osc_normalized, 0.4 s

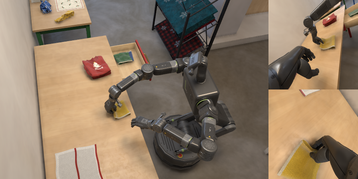R 664 -31 814, -41 -11 -91, 87 23 -42, 0, tips 15 42 123, 21 57 126, 4 56 124, -13 51 122, -28 54 110. L 525 187 933, 18 -17 -97, -71 66 -24, 40, tips 15 -20 124, 21 -74 125, 4 -74 125, -13 -75 122, -28 -76 109. Base. Camera 796 984 2383, -16 -60 -78, -98 19 6

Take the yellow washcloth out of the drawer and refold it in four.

[0.009, 0.006, -0.005, 0.000, 0.000, 0.000, 1.00, -0.006, -0.062, 0.030, 0.001, 0.033, 0.017, 0.003, 0.012, 0.012, 0.000, 0.019, 0.000, 0.000, 0.019, 0.000, 0.000, 0.000, 0.000, 0.000, 0.000, 0.000, 0.17, 0.000, 0.000, 0.000, 0.000, 0.000, 0.000, 0.000, 0.000, 0.000, 0.000, 0.000, 0.000, 0.000, 0.000, 0.000, 0.000, 0.000, 0.000]
